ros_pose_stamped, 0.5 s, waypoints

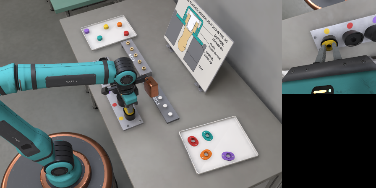R 422 37 916, 0 -1 -100, -28 96 -1, 22. Camera 407 -778 2003, 6 63 -78, 99 -13 -4
pose: {position: {x: 0.4225, y: 0.0365, z: 0.9165}, orientation: {x: -0.139, y: 0.990, z: -0.004, w: 0.001}}
gripper: {position: 0.0216}

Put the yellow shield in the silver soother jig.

pose: {position: {x: 0.4215, y: 0.0369, z: 0.9071}, orientation: {x: -0.139, y: 0.990, z: -0.004, w: 0.002}}
gripper: {position: 0.0000}
